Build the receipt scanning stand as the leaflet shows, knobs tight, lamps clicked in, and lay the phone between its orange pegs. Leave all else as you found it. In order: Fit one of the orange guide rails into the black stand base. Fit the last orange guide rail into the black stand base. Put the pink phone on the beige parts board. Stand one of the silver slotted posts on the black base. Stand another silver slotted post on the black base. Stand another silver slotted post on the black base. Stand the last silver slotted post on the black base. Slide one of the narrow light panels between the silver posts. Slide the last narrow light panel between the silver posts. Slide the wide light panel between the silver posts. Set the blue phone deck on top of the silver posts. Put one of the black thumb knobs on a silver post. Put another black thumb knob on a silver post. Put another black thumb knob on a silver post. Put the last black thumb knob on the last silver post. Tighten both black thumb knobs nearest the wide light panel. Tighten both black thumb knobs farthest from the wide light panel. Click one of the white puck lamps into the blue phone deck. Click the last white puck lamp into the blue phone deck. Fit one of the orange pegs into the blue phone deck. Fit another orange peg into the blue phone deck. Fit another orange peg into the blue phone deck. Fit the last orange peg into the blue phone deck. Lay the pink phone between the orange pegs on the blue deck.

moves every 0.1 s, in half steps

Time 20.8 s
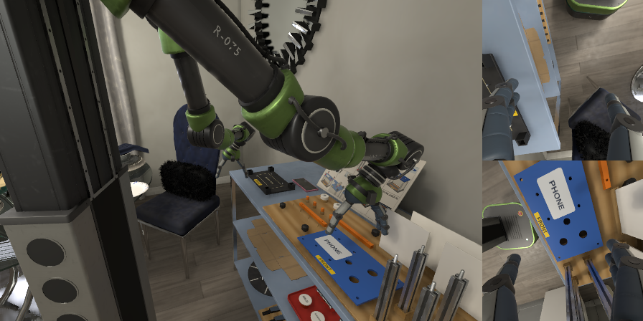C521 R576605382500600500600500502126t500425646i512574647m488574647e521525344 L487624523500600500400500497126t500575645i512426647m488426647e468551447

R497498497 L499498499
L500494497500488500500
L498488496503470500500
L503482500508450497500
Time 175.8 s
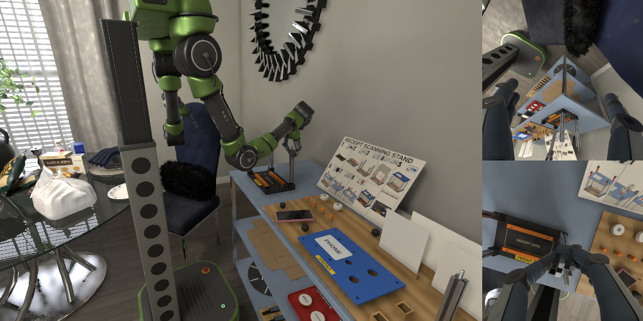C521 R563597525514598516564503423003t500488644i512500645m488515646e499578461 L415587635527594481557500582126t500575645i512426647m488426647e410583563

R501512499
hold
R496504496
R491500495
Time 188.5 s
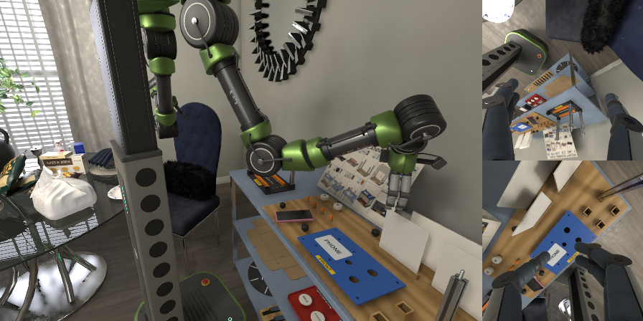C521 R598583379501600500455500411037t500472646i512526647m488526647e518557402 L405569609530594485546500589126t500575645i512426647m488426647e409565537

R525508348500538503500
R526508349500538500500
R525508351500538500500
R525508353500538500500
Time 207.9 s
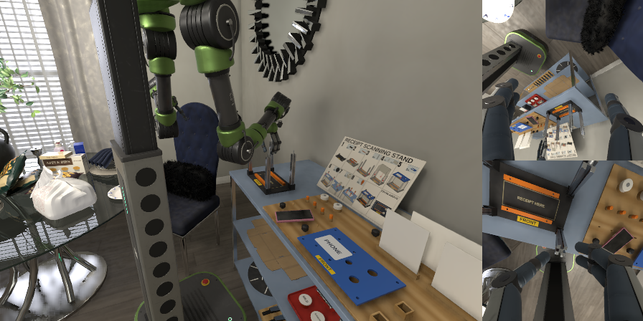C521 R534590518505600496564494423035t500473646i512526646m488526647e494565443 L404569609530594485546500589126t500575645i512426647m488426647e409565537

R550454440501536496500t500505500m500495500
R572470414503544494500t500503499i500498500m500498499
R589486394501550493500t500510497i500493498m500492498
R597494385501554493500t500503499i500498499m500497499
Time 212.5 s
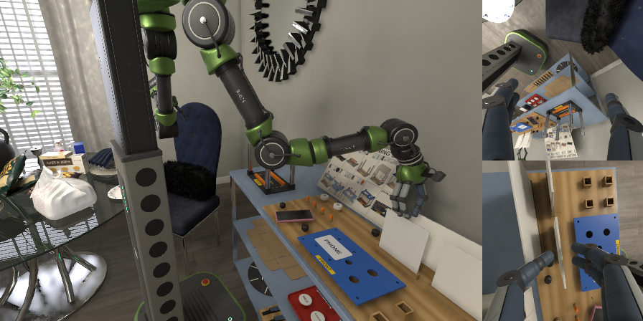C521 R620600394495596471405486472026t500478646i512521646m488521646e522558417 L405569609529594485546500589126t500575645i512426647m488426647e409565537

hold
R499514501501500499500
R499526501
R499538501
R499538501
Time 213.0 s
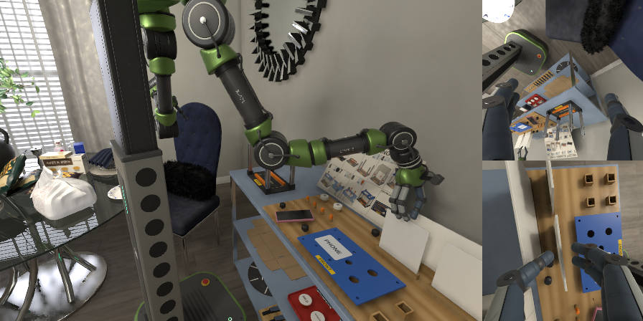C521 R620603394495596472405487472026t500478646i512521646m488521646e521558417 L405569609529594485546500589126t500575645i512426647m488426647e409565537

R499534501
R497528500
R499520499
R499514499
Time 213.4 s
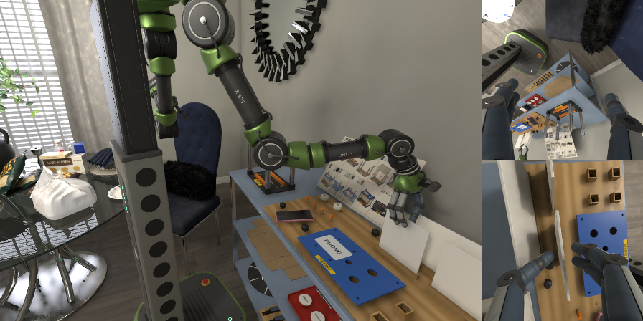C521 R620608394495596472405487472026t500478646i512521646m488521646e521558418 L405569609529594485546500589126t500575645i512426647m488426647e409565537

hold
hold
R499500499
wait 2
Rt500505500i500496500m500496500
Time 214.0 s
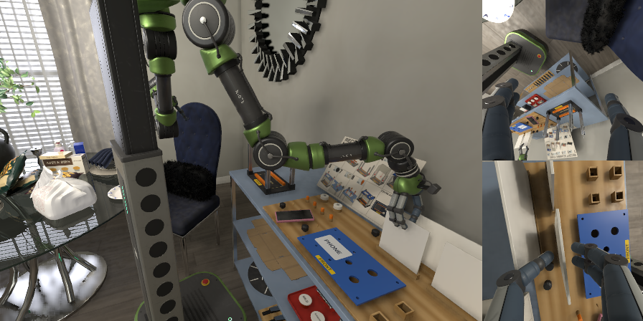C521 R620609394495596472405487472026t500478646i512521646m488521646e520558418 L405569609529594485546500589126t500575645i512426647m488426647e409565537

hold
Rt500505500i500496500m500496500
Rt500505500i500496500m500496500
Rt500505500i500496500m500496500
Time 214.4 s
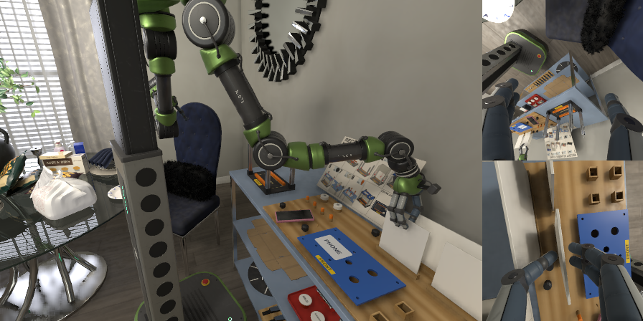C521 R620609394495596472405487472017t500483646i512517646m488517646e520558418 L405569609529594485546500589126t500575645i512426647m488426647e409565537

Rt500505500i500496500m500496500
Rt500505500i500496500m500496500
Rt500505500i500496500m500496500
Rt500505500i500496500m500496500
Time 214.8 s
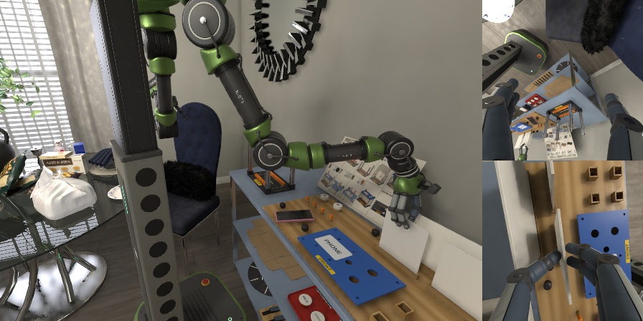C521 R620609394495596472405487472005t500490646i512512646m488512646e520558418 L405569609529594485546500589126t500575645i512426647m488426647e409565537

Rt500505500i500496500m500496500
Rt500501500i500496500m500498500
Rt500509495i500494497m500493497
Rt500519489i500487493m500486493
Rt500525484i500481490m500481490
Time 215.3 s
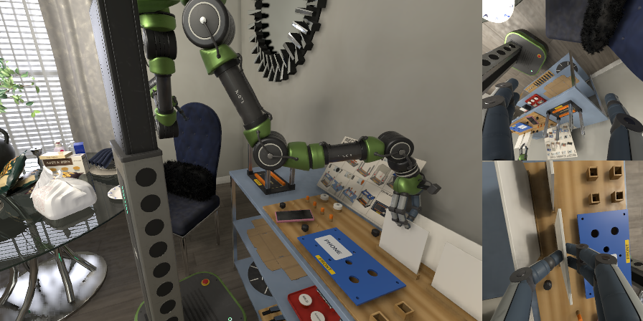C521 R620609394495596472405487472000t500494645i512510646m488509646e520558418 L405569609529594485546500589126t500575645i512426647m488426647e409565537

hold
Rt500523486m500481491
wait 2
R496468504500498500500
R491436516500496500500
R477410542499488499500
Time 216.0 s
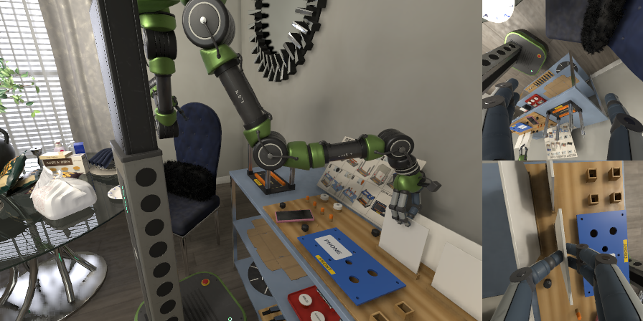C521 R620606395495596472405487471000t500495644i512509646m488509646e520559418 L405569609529594485546500589126t500575645i512426647m488426647e409565537

R464402568499482499500
R452400589500476500500
R449398598500472500500
R447398601500470500500
